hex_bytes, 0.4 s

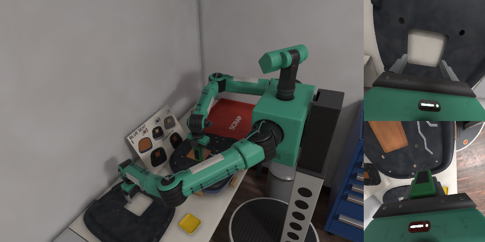R 6 883 983, -1 100 2, 79 2 -61, 42. L -353 1059 879, 1 100 1, -56 1 -83, 88. Base. Camera 1877, -5 56 83, 100 10 0

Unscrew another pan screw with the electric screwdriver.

803A838058147E2803B64800800800800800800333800800800
